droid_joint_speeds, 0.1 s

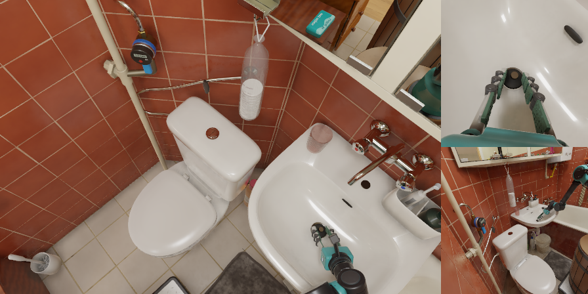R joints 17 48 151 43 74 -74, 916 -84 715, 46 55 -70, 77 -64 0, 35. Camera 524 -7 1838, 28 32 -90, 74 -67 -1

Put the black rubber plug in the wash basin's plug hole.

[0.00, 0.00, 0.00, 0.00, 0.00, 0.00, 0.62]
